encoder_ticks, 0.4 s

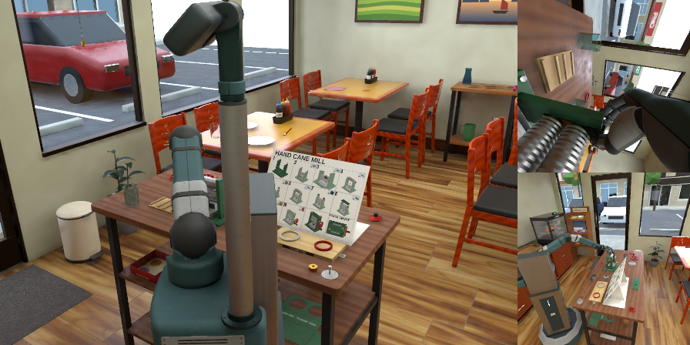R joints 81 58 66 -11 -63, 171 -817 182, -43 -70 -57, 81 -57 10, 21, tips 15 27 124, 25 63 125, 6 64 125. Torso joints 691. Base. Camera -109 1013 878, 0 -93 -36, -100 0 -2
2966,2709,2804,1919,1333,21,15,27,124,25,63,125,6,64,125,691,0,0,2048

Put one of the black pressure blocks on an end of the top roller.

2966,2709,2804,1919,1333,28,15,23,124,25,67,125,6,68,125,691,0,0,2048
